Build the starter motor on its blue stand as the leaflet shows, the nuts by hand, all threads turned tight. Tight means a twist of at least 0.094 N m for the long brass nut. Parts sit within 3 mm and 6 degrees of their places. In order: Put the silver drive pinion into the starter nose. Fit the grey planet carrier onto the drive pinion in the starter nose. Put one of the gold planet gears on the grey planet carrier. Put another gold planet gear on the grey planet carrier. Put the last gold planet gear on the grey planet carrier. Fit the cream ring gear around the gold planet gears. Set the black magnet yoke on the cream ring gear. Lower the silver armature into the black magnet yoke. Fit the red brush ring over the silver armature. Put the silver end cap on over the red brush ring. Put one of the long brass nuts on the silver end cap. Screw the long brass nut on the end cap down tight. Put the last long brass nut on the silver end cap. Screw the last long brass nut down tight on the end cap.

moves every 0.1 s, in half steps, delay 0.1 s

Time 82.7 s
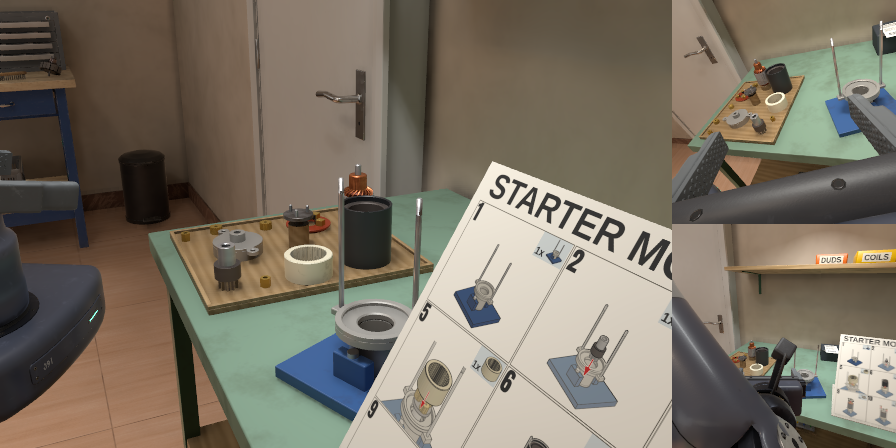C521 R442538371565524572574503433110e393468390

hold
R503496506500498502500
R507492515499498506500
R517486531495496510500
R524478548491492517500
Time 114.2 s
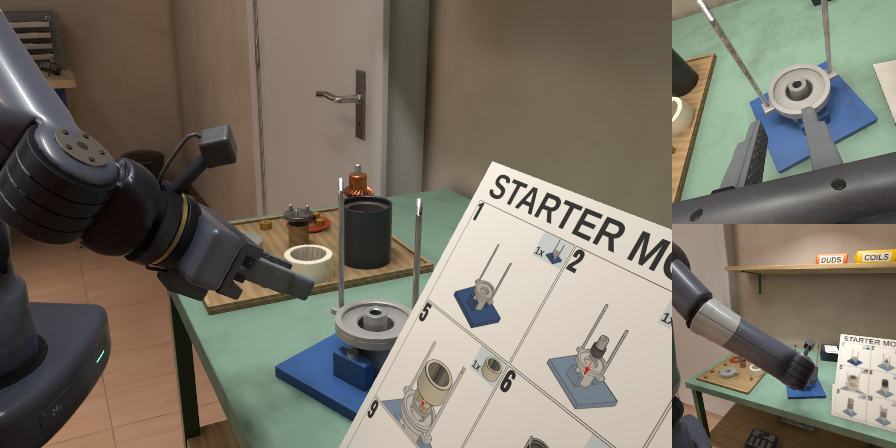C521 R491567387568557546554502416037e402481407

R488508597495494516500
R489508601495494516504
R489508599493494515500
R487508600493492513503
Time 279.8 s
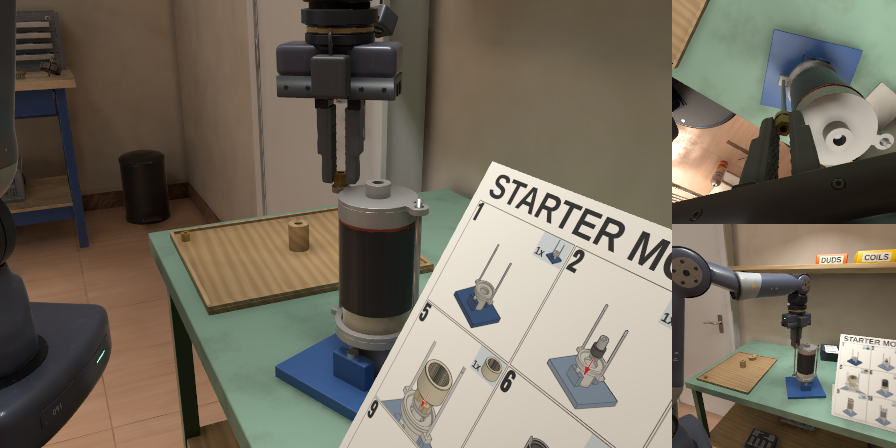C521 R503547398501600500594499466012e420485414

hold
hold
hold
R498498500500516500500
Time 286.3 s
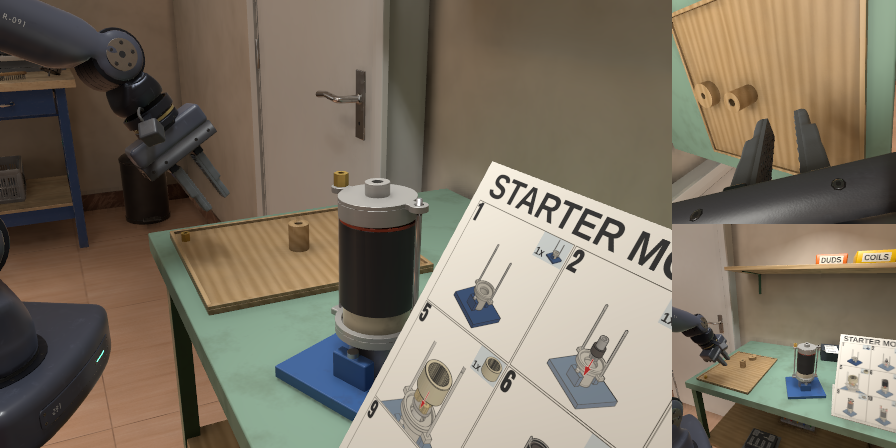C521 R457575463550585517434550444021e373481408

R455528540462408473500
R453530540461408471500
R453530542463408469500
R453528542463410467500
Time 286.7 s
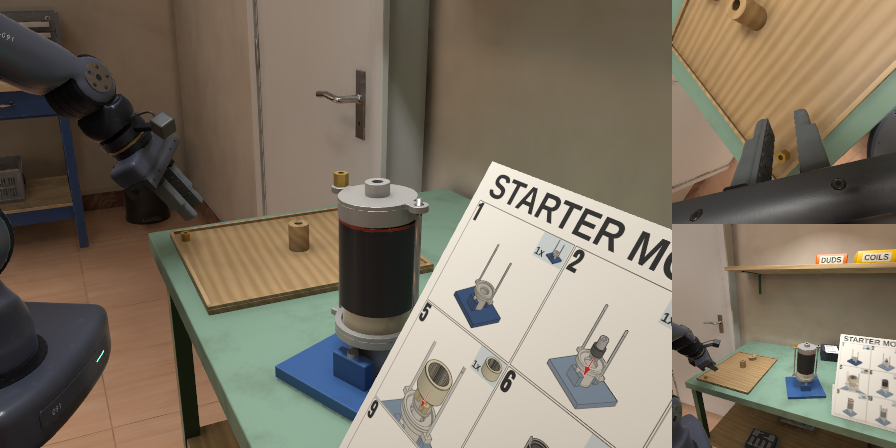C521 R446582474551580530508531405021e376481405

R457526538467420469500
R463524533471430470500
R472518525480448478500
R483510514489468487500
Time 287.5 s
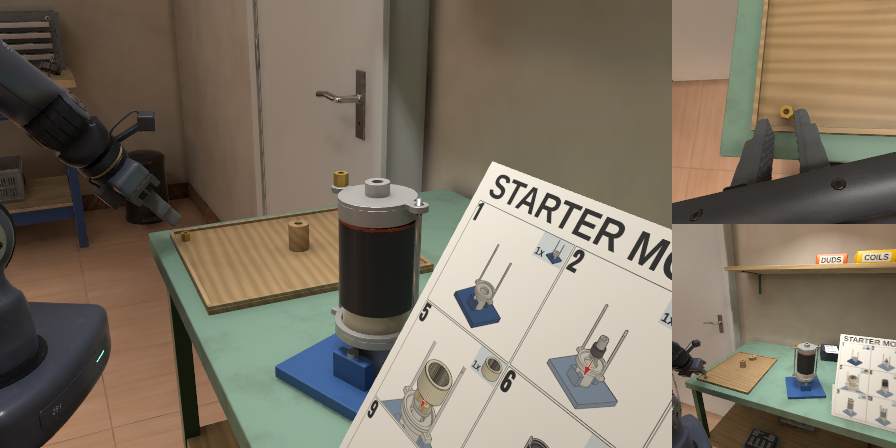C521 R437588482549576542565500424021e382480408

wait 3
R502500498
R504500498
hold
hold
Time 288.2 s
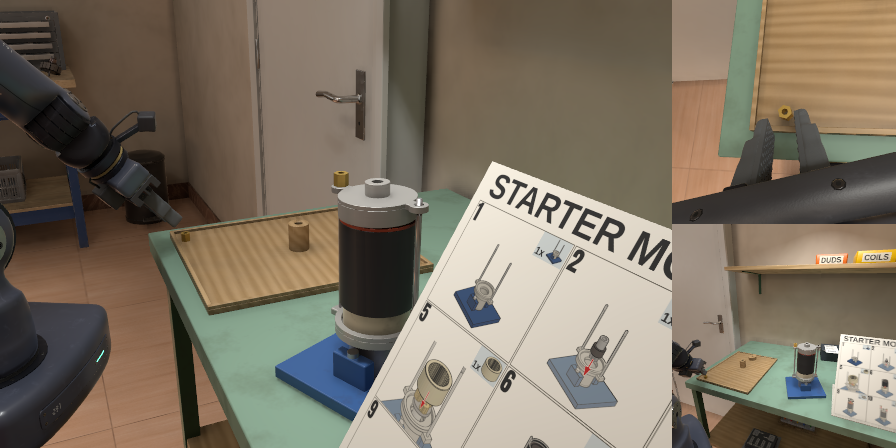C521 R437588481549576542565500424021e382480408

hold
R502504502
R506510505
R513518509
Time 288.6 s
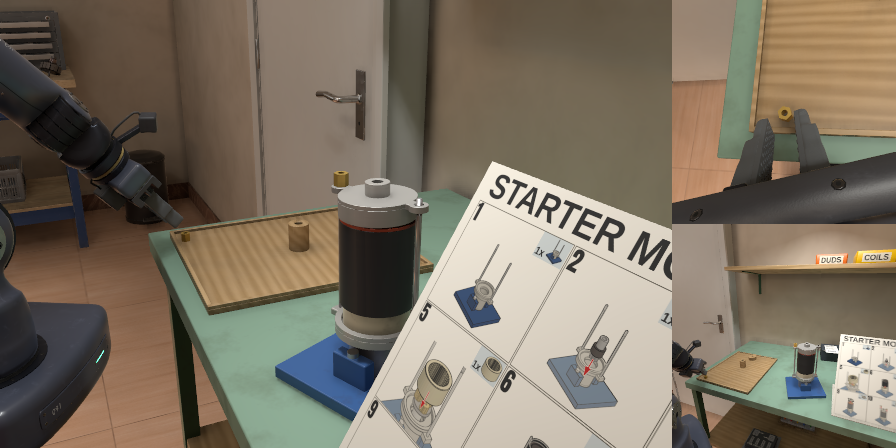C521 R438589482549576542565500424021e383480410

R519524512
R519524512
R513522511
R509514507
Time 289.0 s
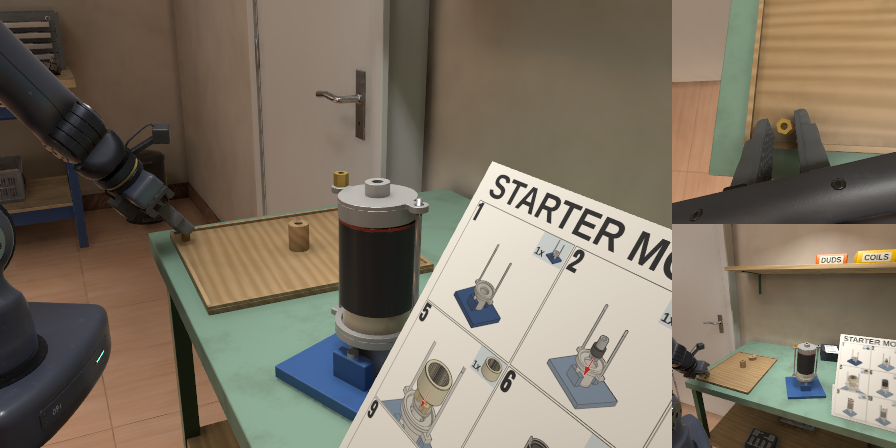C521 R441594485549577541565500424021e389479421

R504508504
R502502500
hold
R500498498500500500479
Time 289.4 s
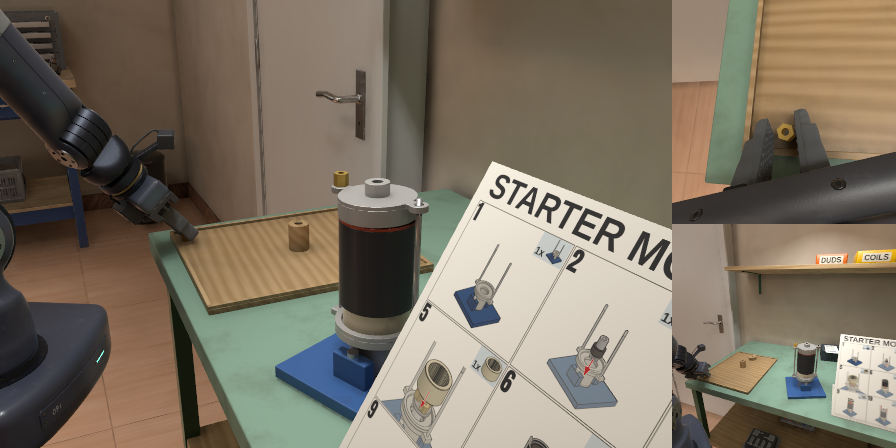C521 R442595485549577541565500424021e390479423

hold
hold
hold
hold
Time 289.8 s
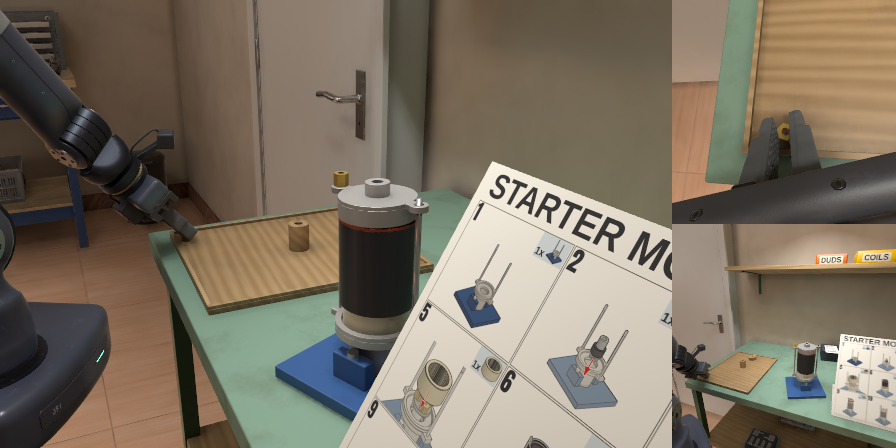C521 R442595485549577541565500424012e390479423

hold
R502492498
R502482498
R502470498500502500500
R506458495500504500500
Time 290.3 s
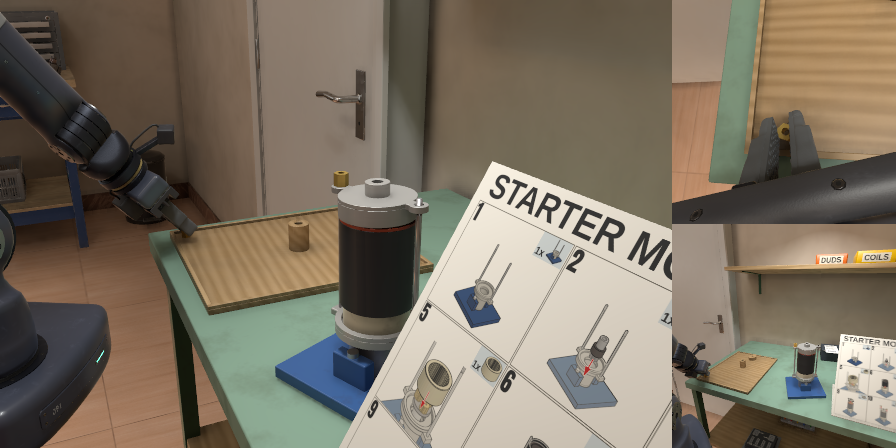C521 R442593485549577541565500424012e388479420

R519448486500508500500
R532444473500514500500
R549446460500522500500
R566450448500530500500
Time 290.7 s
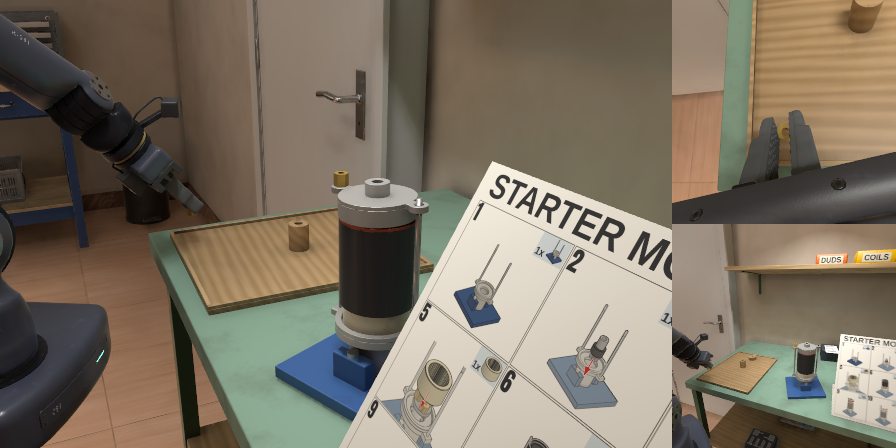C521 R449580480554576536556500417012e380480408

R577450441500534500500
R579450439500534500500
R581450437500534498500
R581452437498534498500
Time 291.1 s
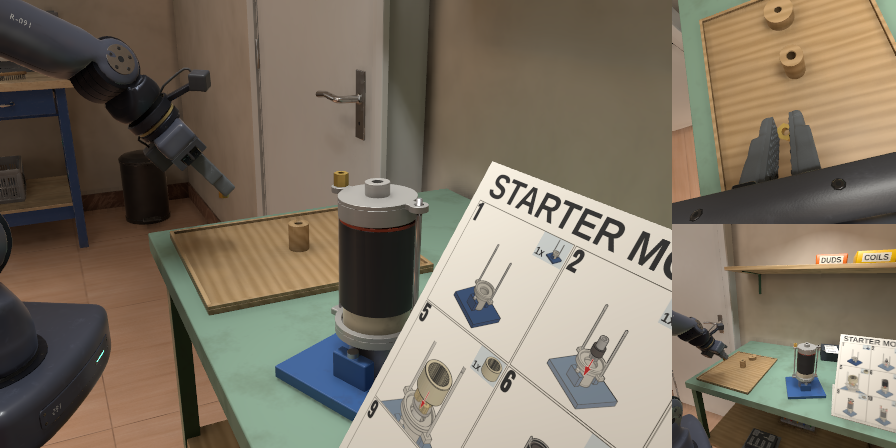C521 R463571469560576524537501407012e376481408

R579454437498532500500
R579452437500530500500
R581452437500528498500
R579452439498528498500
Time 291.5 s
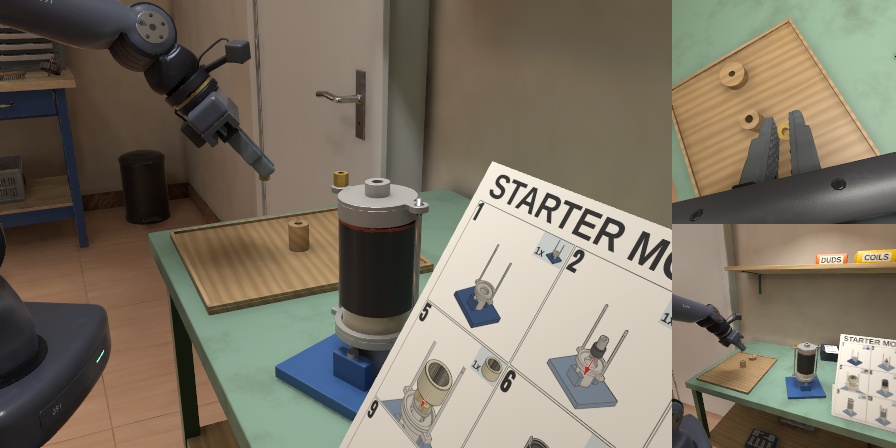C521 R480560456564577510515501401012e376480413

R579452439498526498500
R579452437498526498500
R575456435500524500500
R570458432500524500500
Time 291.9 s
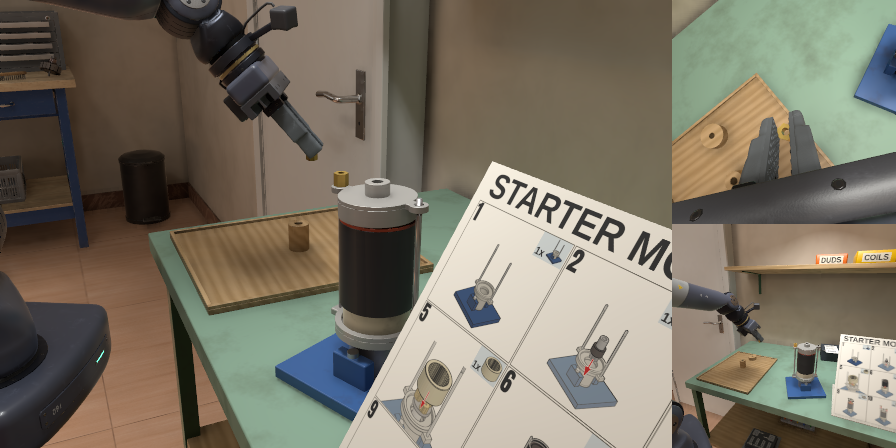C521 R497550443564576497495500400012e383479418

R562462422500524498500
R549468413498526498500
R538474402498526500500
R531480397500528500500
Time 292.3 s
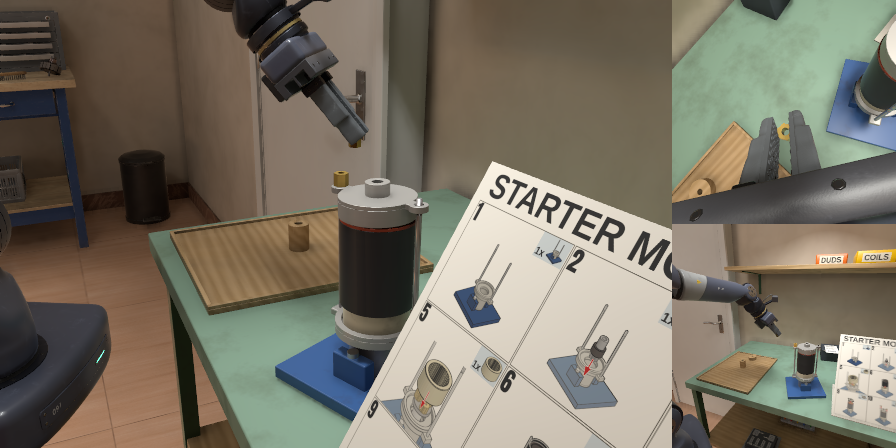C521 R510542426563576485477500403012e391479420

R527482393500528498500
R527482391498528498500
R525482395498526500500
R525482395500526500500
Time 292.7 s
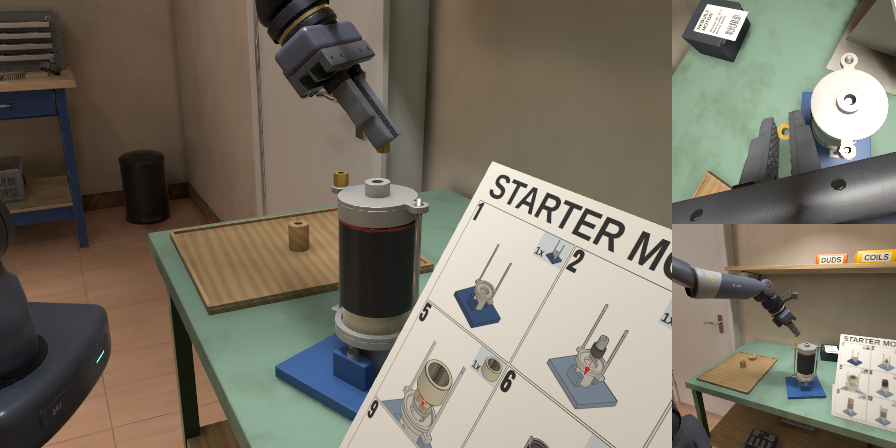C521 R516539403559576473458500409012e398480420

R524490404500522500500
R519500416498518500500
R513512441498514500500
R507520465500508498500
